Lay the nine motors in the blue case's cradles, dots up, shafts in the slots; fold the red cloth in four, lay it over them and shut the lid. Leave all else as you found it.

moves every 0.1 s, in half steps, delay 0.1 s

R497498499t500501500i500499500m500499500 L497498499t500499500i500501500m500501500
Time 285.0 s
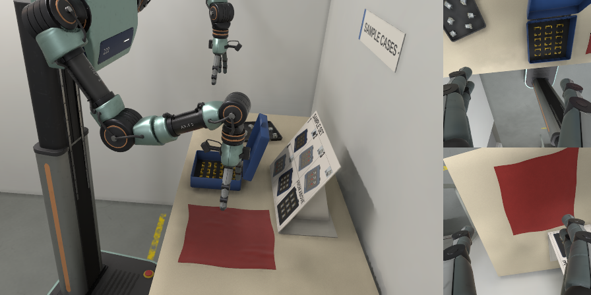C528 R514651475500600500520500598126t500425646i512574647m488574647e440618491 L502620625500600500480500402126t500575645i512426647m488426647e465503666

R494502496501506497500t500509500i500491500m500491500 L496496502500498500500t500491500i500509500m500509500
R488508493501514497500t500512500i500488500m500488500 L496496506500496500500t500488500i500512500m500512500
R476514487502526495500t500511500i500489500m500489500 L495494513499494498500t500489500i500511500m500511500
R467516483502536490500t500508499i500490499m500490499 L496490520499492498500t500492500i500511500m500511500
R451514482504546489500t500506500i500489500m500489500 L498490523500488500500t500493500i500511500m500511500
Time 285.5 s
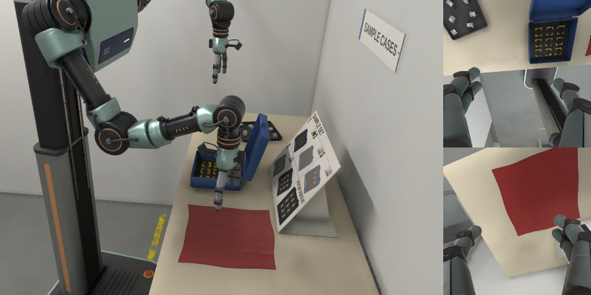C528 R511653474503600500533499594106t500438646i512561647m488561647e437619489 L503619627500600499483500401107t500563646i512439647m488439647e463506670

R436510483508558489500t500506500i500489500m500489500 L499490525500486500500t500494500i500511500m500511500
R427504487509564491500t500506500i500488500m500488500 L499492525500484500500t500494500i500511500m500511500
R419500493510568493500t500507500i500489500m500489500 L502494526500484500500t500494500i500511500m500511500
R416498502510570497500t500508500i500489500m500489500 L505502524502482499500t500493500i500511500m500511500
R413500510509570500500t500508500i500488500m500488500 L506508521502482499500t500492500i500511500m500511500
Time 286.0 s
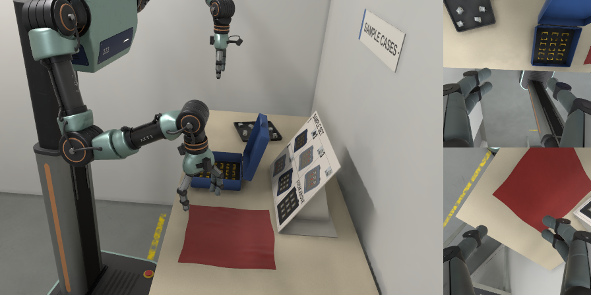C528 R494655471512599502578489562080t500447646i512544647m488544647e416626482 L504618634500600499497499400081t500553646i512455647m488455647e454521684

R419508520509568505500t500509500i500488500m500488500 L506514517503484501500t500491500i500512500m500512500
R423516529509570509500t500509500i500488500m500488500 L509518513501484502500t500491500i500512500m500512500
R432528538506566513500t500509500i500488500m500488500 L510520511500484500500t500491500i500512500m500512500
R442540545503560514500t500511500i500488500m500488500 L511520508500486500500t500490500i500507500m500507500
R455544545500550513500t500512500i500494500m500494500 L508518507502488499500t500489500i500506500m500506500
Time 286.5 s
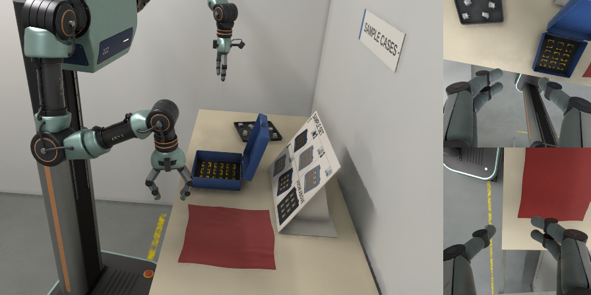C528 R474659478508600502600492505049t500460646i512527647m488527647e397629484 L506623637500600499512499401051t500540646i512472647m488472647e455523684

R466542539497540513500t500512500i500495500m500495500 L505516506502490499500t500488500i500504500m500504500
R479530526498524510500t500513500 L501510502500494500500t500494499i500502499m500502499
R489512510t500505499i500495499m500495499 Lt500490497i500509498m500509498
Rt500514495i500488496m500488496 Lt500495500i500501500m500501500
Rt500505499i500497499m500497499 L496496497t500492498i500505499m500505499
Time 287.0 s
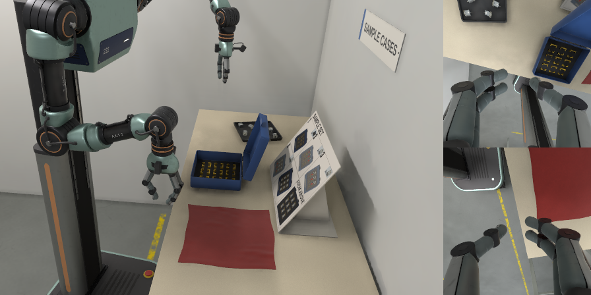C528 R468667486500600500598500480025t500476645i512519646m488519646e393630501 L508626639500600500518500402028t500525645i512480646m488480646e459520681

R497498499t500501501i500503501m500503501 Lt500484495i500511497m500511497
Lt500500501i500498501m500498501
hold
L496496500i500492502m500492502
Ri500501500m500501500
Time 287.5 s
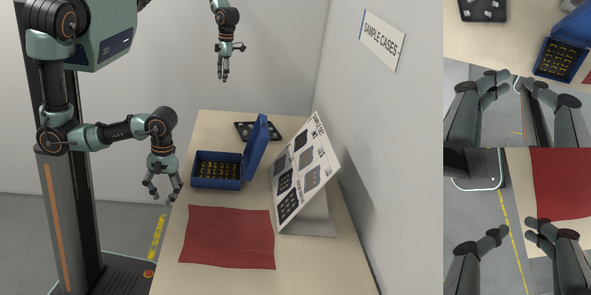C528 R468667486500600500598500480022t500479645i512519647m488519647e393630501 L508626639500600500518500402024t500521645i512480647m488480647e459521681

L495496498
hold
hold
R499500498 L497500499
R499510498e500512500 L497510499e500512500
R497526499e500528500 L497526499e500528500
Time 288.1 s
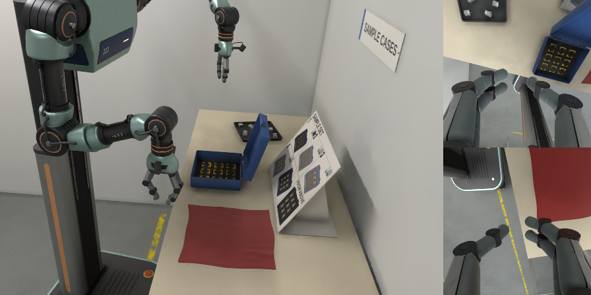C528 R468667486500600500598500480023t500479645i512520647m488520647e393630501 L508626639500600500518500402028t500523646i512478647m488478647e459521682

R497540499e500540500 L497538499e502540499
R497542499e500544500 L497540499e501540497
R499536498e502540499 L497534499e500538500
R497520499e502526499 L496518497e498524501
Le500508500
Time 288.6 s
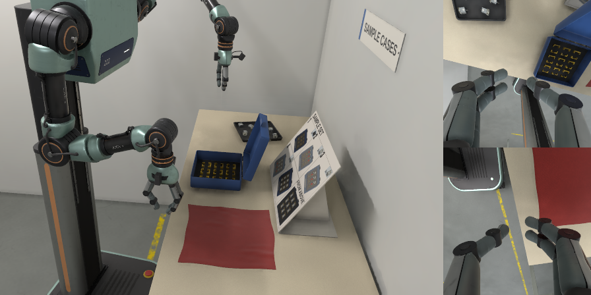C528 R468676486500600500598500480023t500479645i512520647m488520647e393639501 L508635639500600500518500402028t500523646i512478647m488478647e459531682

hold
L497498499
hold
hold
R499500498 L497490499
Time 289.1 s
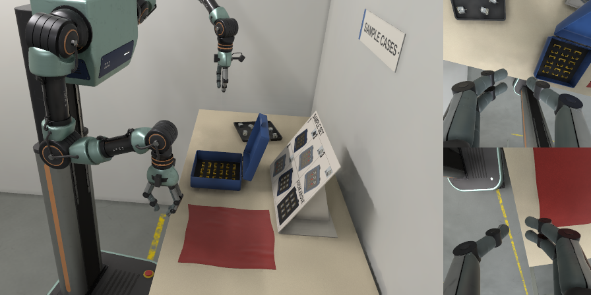C528 R468677486500600500598500480023t500479645i512520647m488520647e393640501 L508636639500600500518500402028t500523646i512478647m488478647e459532682

L496476500
L503468505500492500500
L513472518500482500500
L528498533500470500500
L538534546500456500500
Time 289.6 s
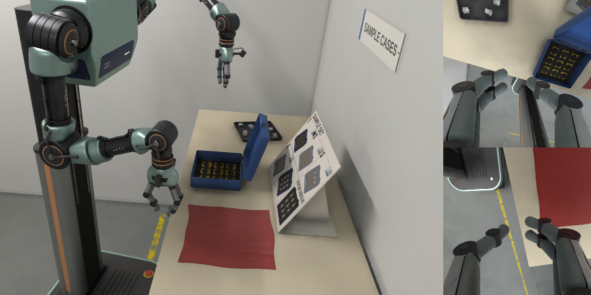C528 R468677486500600500598500480023t500479645i512520647m488520647e393640501 L509631641500600500524500403028t500523646i512478647m488478647e455533684

L545562556500448500500
L548574557502446499500
L547576555502448499500
L545578556502448499500
L545580554501448497500
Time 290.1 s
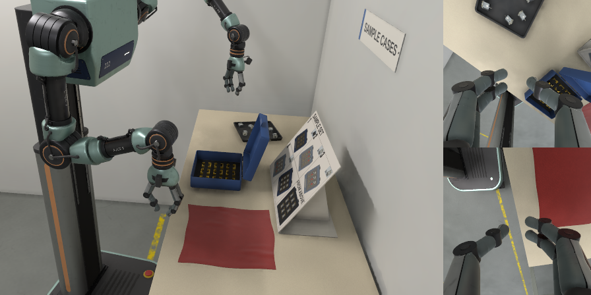C528 R468677486500600500598500480023t500479645i512520647m488520647e393640501 L521646655499600500563500422028t500523646i512478647m488478647e468532676

L543582555501448497500
L540582554501448497500
L529562541501460497500
L512526516500482500500
L501502502
